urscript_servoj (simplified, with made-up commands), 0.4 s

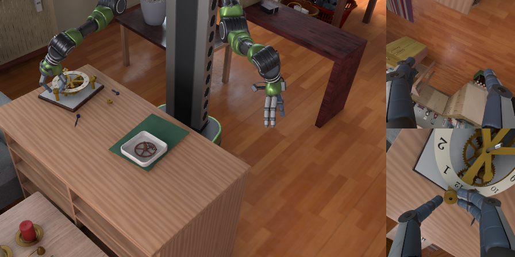R joints 1 21 68 -32 -64 -124, 637 -284 883, -1 0 -100, -65 76 1, 26, tips 0 -23 145, 12 20 146, -12 20 146. L joints 41 35 74 -29 -110 -44, 531 685 1057, 33 34 -88, -94 6 -33, 126, tips 0 75 145, 12 -74 147, -12 -74 147. Torso joints 746. Base. Camera 1762 930 2073, -67 -32 -67, -46 89 4
right: servoj([0.0216, 0.3654, 1.1868, -0.5597, -1.1193, -2.1684])
right: rq_move(202)
right: set_thumb([0.000, -0.023, 0.145])
right: set_index([0.012, 0.020, 0.146])
right: set_middle([-0.012, 0.020, 0.146])
left: servoj([0.7152, 0.6128, 1.2869, -0.5085, -1.9234, -0.7647])
left: rq_move(0)
left: set_thumb([0.000, 0.075, 0.145])
left: set_index([0.012, -0.074, 0.147])
left: set_middle([-0.012, -0.074, 0.147])
set_torso([0.746])
set_base([0.000, 0.000, 0.0000])

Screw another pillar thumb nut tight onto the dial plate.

right: servoj([0.0891, 0.3025, 1.2790, -0.1698, -0.9033, -2.8758])
right: rq_move(219)
right: set_thumb([0.000, -0.018, 0.144])
right: set_index([0.012, 0.015, 0.146])
right: set_middle([-0.012, 0.015, 0.146])
left: servoj([0.7146, 0.6141, 1.2838, -0.5086, -1.9222, -0.7635])
set_base([0.000, 0.000, -0.0003])
